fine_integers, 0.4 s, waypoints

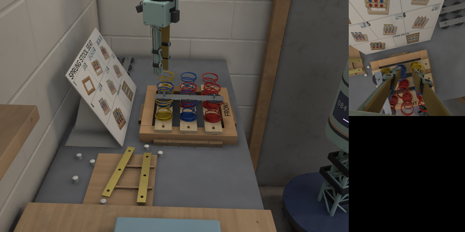R 852 -181 1039, 0 1 -100, -61 -79 -1, 43. Base. Camera 1137 931 1575, -24 -80 -55, -96 28 2
85183,-18082,103897,-29601,10144,113,4342,0,0,0

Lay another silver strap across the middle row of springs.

87310,-33234,101246,-26952,16151,-24,4340,5,9,-1
